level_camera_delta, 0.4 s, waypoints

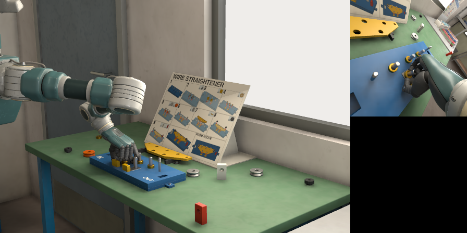R -186 579 1716, 0 100 1, 93 0 -36, 10, tips 18 29 107, 18 64 108, 6 44 66, -10 42 58, -21 41 53. Base. Camera 602, 0 23 97, 100 2 0

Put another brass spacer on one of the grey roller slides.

R500501500500500500511t499492500i499508499m500499503r500499502l501500500
